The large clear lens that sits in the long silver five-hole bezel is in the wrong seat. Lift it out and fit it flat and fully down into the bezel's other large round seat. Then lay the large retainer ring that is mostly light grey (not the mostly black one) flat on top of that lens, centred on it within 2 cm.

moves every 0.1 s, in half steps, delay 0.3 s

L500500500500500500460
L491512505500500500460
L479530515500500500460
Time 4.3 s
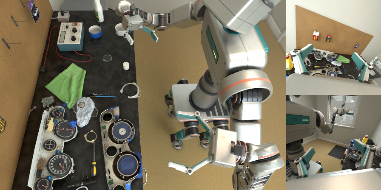C560 R513689440546507411416471454144e544733531 L529645298403507524524489597144e617721275

L460556527500500500460
L445580537500500500460
L434596543500500500461
L428604545
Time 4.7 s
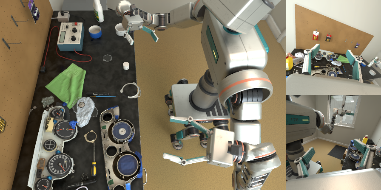C560 R513689440546507411416471454144e544733531 L526649300403507524523489597089e617724277

L434596543499498496500
L449578536500496490500
L456572531498490481500
L454576532497486471500
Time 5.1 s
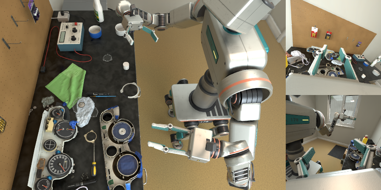C560 R513689440546507411416471454144e544733531 L515665307403507524523489597050e618735284

L445592540497482464500e484446459
L441604545497480458500e468428448
L443608547497478458500
L447606546496478460500
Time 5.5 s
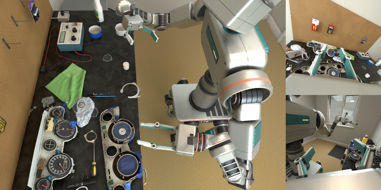C560 R513689440546507411416470454144e544733531 L507678313404520518515487598050e618731282

L456600541495480463500e433414456
L465584533498484468500e433438475
L473568527500488474500e439452485
L479556525498490478500e450434479
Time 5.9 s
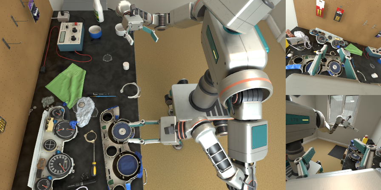C560 R513689440546507411416471454144e544733531 L497696321409542506501487599050e609717273

L480552524499492480500e456406474
L484548521498492481500e460396473
L487546519499492483500e462406482
L488546517499492483500e460420489
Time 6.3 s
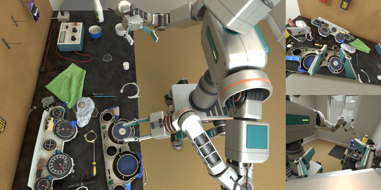C560 R513689440546507411416471454144e544733531 L493706325416554500492489599050e600707269

L490544516500492484500e459432497
L491546518500492484500e456442502
L490546519499492483500e449452508
L490558526499492480500e437454515
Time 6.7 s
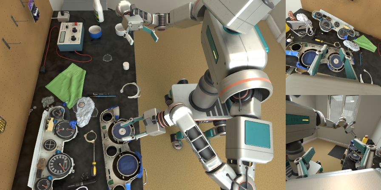C560 R513689440546507411416470454144e544733531 L490714328421561495486490599050e593693267

L490570532498490476500e424460523
L491580536497488471500e412474535
L492586540498486468500e404490547
L497590544496484467500e405504551
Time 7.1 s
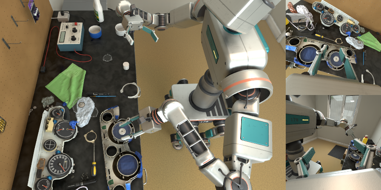C560 R513689440546507411416471454144e544733531 L489723332428569491480492598050e583685269

L499582540497486471500
L501568533498490478500
L499544521500494487500
L500528513
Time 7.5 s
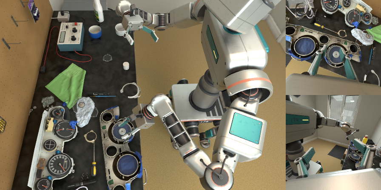C560 R513689440546507411416471454144e544733531 L487737339443581484471498596050e568685277

L499514506e493496503
L501508504
hold
hold
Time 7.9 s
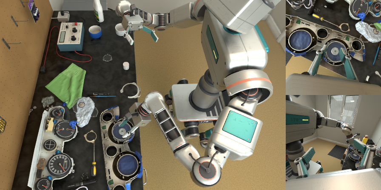C560 R513689440546507411416471454144e544733531 L487743342448584483468500595050e563686280

hold
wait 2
L491514508
L483530514e480502516
L480542516e477500519
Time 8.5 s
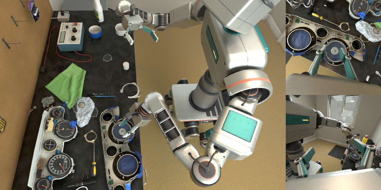C560 R513689440546507411416471454144e544733531 L487744342448584483468500595050e563686280

L485542510e481496515
L492530506e489496509
L498520501
hold
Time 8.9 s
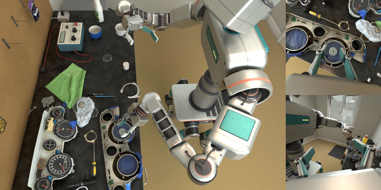C560 R513689440546507411416471454144e544733531 L485749344448584483468500595050e560686282

L500504500
hold
hold
L500500500500500500474
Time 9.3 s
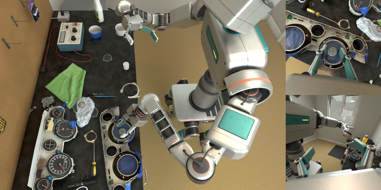C560 R513689440546507411416471454144e544733531 L484751344448584483468500595050e559686283

hold
hold
hold
hold
hold
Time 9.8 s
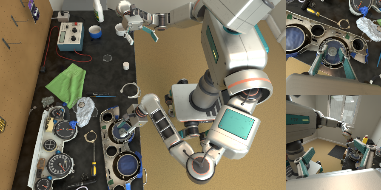C560 R513689440546507411416471454144e544733531 L484752344448584483468500595035e559686283

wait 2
L500486497
L502470490
L506452469500502500500
L510446446500504500500
L514456416501506502500
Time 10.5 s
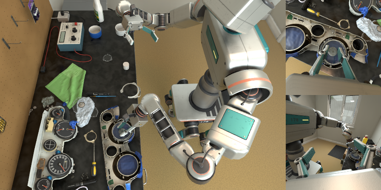C560 R513689440546507411416471454144e544733531 L484750344448584483468500595035e560685282

L516470396501508502500
L521486383501508502500
L521496377501508502500
L521506377501508502500
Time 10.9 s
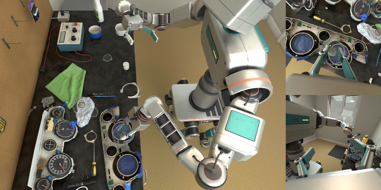C560 R513689441546507411416471454144e544733531 L486742333447583485471499596035e571681274

L522514381501508502500
L518524398
L515528421501506502500
L508524450
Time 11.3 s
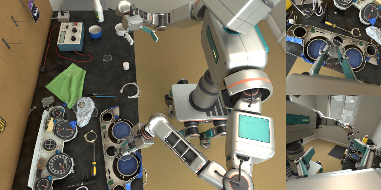C560 R513689440546507411416471454144e544733531 L490743313446583488476498597035e590680266

L506516472500502500500
L503508487
hold
hold
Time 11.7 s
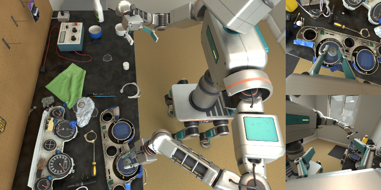C560 R513689440546507411416471454144e544733531 L492747302445583490479498598035e599680264

hold
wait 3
L500514500
L500524500
L502528499
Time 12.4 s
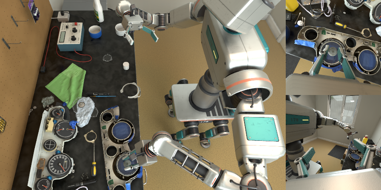C560 R513689440546507411416471454144e544733531 L492747301445583490478498598035e599680264

L500520500
hold
hold
hold
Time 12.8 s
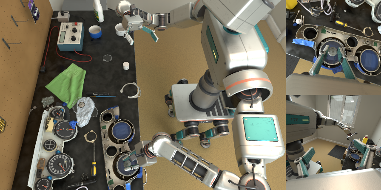C560 R513689440546507411416471454144e544733531 L492751301445583490478498598035e599681264

hold
L502500499500500500511
hold
hold
hold
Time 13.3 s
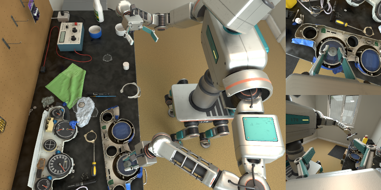C560 R513689440546507411416471454144e544733531 L492751301445583490478498598035e599681264

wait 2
L499484506
L500466513
L501446536500506500500
L502438563500510500500e480484504
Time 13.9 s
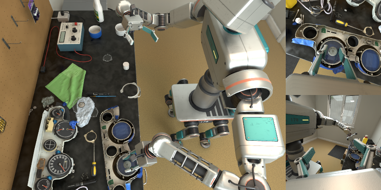C560 R513689440546507411416471454144e544733531 L493751301445583490478498598046e599681264

L504450594500516500500
L506468619499518498500
L509486632499518498500
L507494636499518498500
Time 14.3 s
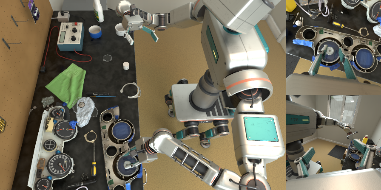C560 R513689440546507411416470454144e544733531 L493743308445583492482498598046e597679265

L507498639500520500500
L507500639500520500500e409506537
L507500639500520500500e404504544
L507500639500520500500e402502551
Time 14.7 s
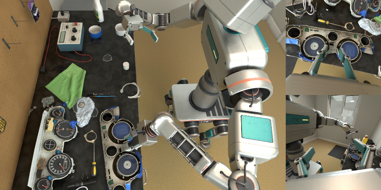C560 R513689440546507411416471454144e544733531 L494740329445583497492499600046e584680268

L508500637500520500500e401504559
L508500637500520500500
L508500637500520500500
L507500639500520500500
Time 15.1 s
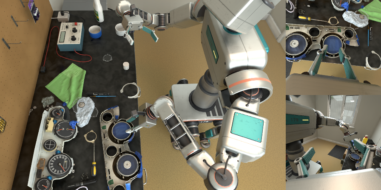C560 R513689440546507411416471454144e544733531 L495740352445583503503499600046e568681276

L507500639500520500500
L508500637500520500500
L508500637500520500500
L508500637500520500500e425498605
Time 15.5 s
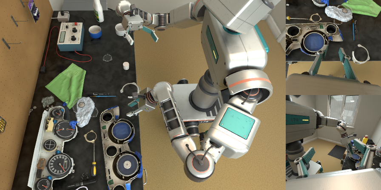C560 R513689440546507411416471454144e544733531 L496740375445583508514500599046e551682289

L508504637500520500500e430494608
L508508637500520500500e436480611
L507522633500518500500e446490611
L507532626500518500500e455490606
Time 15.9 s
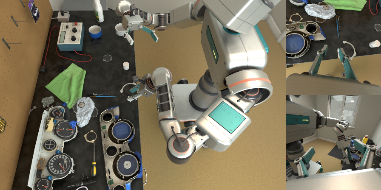C560 R513689440546507411416471454144e544733531 L497740397446583514525500597046e538682306

L508542605501514502500e466496592
L507544582e475504574
L503536552e486504550
L501524530e491500530
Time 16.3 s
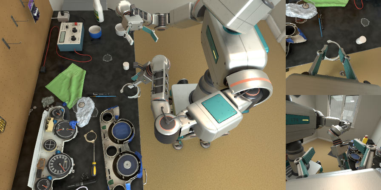C560 R513689440546507411416470454144e544733531 L498744419448584519535501594046e529680325

hold
L501506504
hold
hold
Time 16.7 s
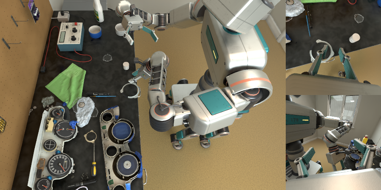C560 R513689440546507411416470454144e544733531 L498749428448583521538500593046e527680332

hold
hold
L500500500
hold
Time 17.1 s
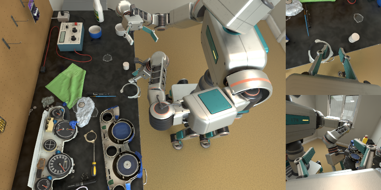C560 R513689440546507411416470454144e544733531 L498750429448583521538500593046e527680332

L502508499500500500486
L503522497500502500500
L506540495
L509554495500504500500
L509556495
L505548496
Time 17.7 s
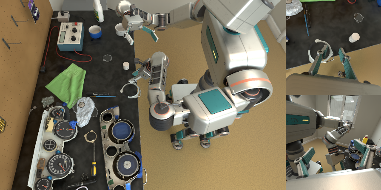C560 R513689440546507411416471454144e544733531 L499752428448583521538500592039e527682332

L502534499
L500520500e500500503
L500512500e498490504
hold
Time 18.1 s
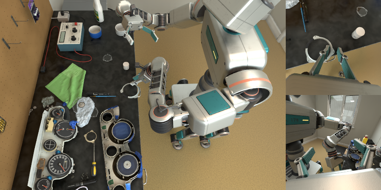C560 R513689440546507411416471454144e544733531 L500760428449583522540500592032e528687331

hold
L500504500499500498500
hold
hold
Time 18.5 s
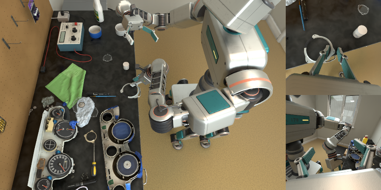C560 R513689440546507411416470454144e544733531 L500762428449583522540500592032e528686332

L500504500500500500490
L500504500500500500490
L500504500500500500490
L499504498499500498487
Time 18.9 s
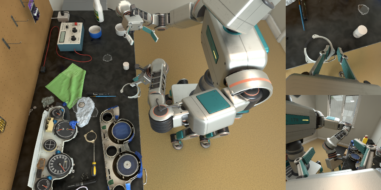C560 R513689440546507411416471454144e544733531 L500762428449583522540500592032e528686332

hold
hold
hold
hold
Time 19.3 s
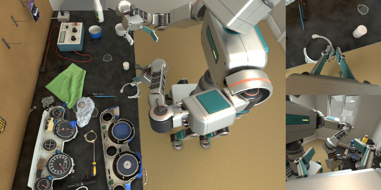C560 R513689440546507411416471454144e544733531 L500762428449583522540500592018e528686332

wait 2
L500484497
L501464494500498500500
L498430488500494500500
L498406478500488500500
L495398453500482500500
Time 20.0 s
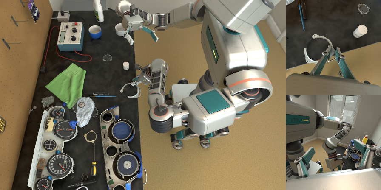C560 R513689440546507411416471454144e544733531 L500760427449583522540500592018e527685331

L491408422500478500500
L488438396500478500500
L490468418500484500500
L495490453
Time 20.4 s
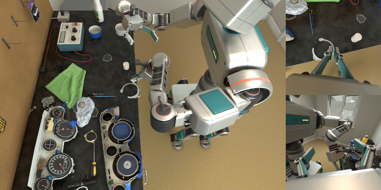C560 R513689441546507411416470454144e544733531 L499745421447583518532500595009e529675326

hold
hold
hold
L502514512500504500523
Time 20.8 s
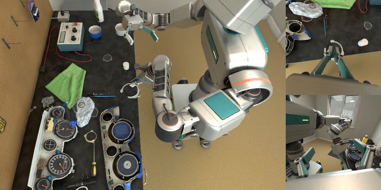C560 R513689441546507411416471454144e544733531 L498740410446583514525499597009e532672318

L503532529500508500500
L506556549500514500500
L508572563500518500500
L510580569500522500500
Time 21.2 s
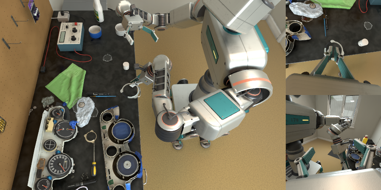C560 R513689440546507411416470454144e544733531 L498742412447583515527500596014e531673319

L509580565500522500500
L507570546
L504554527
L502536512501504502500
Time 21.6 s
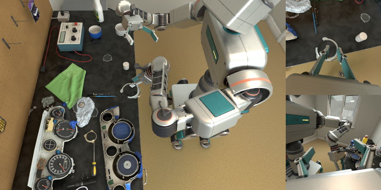C560 R513689440546507411416471454144e544733531 L499754422449583520537500593032e529682327

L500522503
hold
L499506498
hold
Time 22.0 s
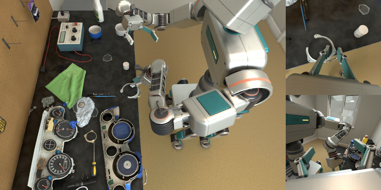C560 R513689440546507411416470454144e544733531 L500762426449583523541500591031e528687329

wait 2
L499506498499500498490
L499506498499500498490
L499506498499500498490
L499506498500498500486
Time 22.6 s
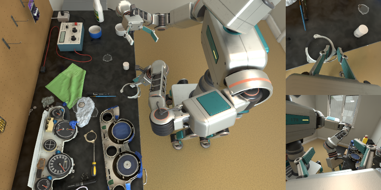C560 R513689440546507411416471454144e544733531 L500762426449583523541500591032e528688329

hold
hold
L500504500499500498500
hold
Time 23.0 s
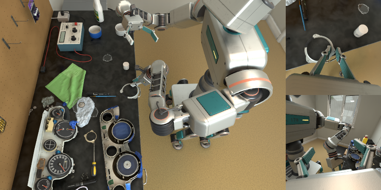C560 R513689440546507411416471454144e544733531 L500762426449583523541500591019e528688329

hold
hold
L500486497
L501466494
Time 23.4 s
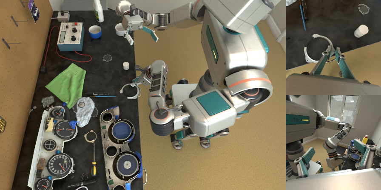C560 R513689440546507411416471454144e544733531 L500762426449583523541500591018e528688329

L498432488500494500500
L498408478500488500500e498432488
L495400453500480500500
L492406424500478500500
L488434394500476500500
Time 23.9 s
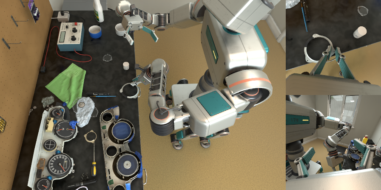C560 R513689440546507411416470454144e544733531 L500755425449583522539500592018e528682328

L488462374500476500500
L486486362497476500500
L485496358497476500500
L485500358497476500500e563492397
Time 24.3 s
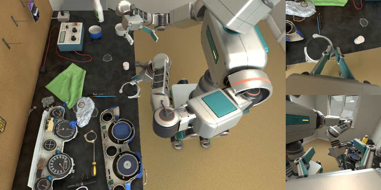C560 R513689440546507411416470454144e544733531 L498741412446583516528499596018e532673316

L485500358500476500500e571494401
L485500358500476500500e577494404
L485500358500476500500
L485502358499476498500
